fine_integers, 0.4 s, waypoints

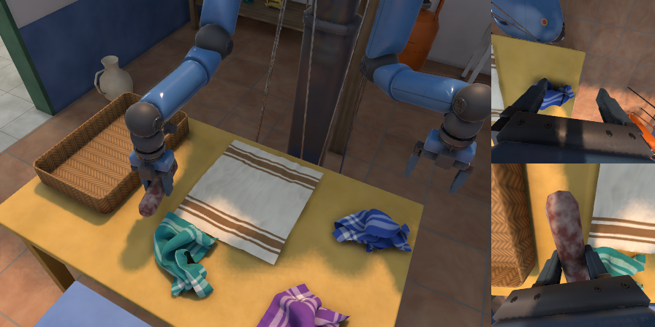R 573 -183 80, 1 0 -100, -27 96 0, 45. L 277 413 156, 0 0 -100, 0 100 0, 94. Base. Camera 1006 291 810, -61 -32 -72, -48 88 2
57274,-18303,7974,-4208,31063,-26,4490,27723,41275,15645,-3,-31412,-3,9400,0,0,0

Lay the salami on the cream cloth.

48812,-11023,9214,-11421,29229,-64,4085,27736,41281,15632,-3,-31415,-3,9400,4,3,2
